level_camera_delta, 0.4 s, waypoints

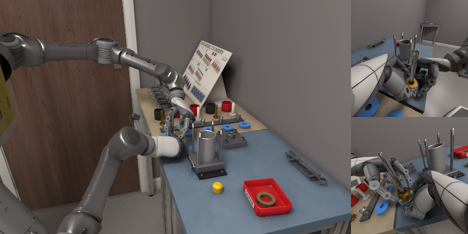R -18 485 810, 12 59 80, 99 0 -15, 27, tips 14 20 134, 17 77 135, 7 48 68, -11 47 60. L -16 450 816, -38 79 -47, -78 -1 62, 22, tips 14 -24 134, 16 -75 136, 7 -49 68, -11 -46 60. Base. Camera 500, -1 42 91, 100 2 0

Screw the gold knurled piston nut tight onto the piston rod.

R499502500500500500485t502526494i503474492m500500500r500500500 L500501502499460500504t499502500i500495500m499501511r500503510 B500500500
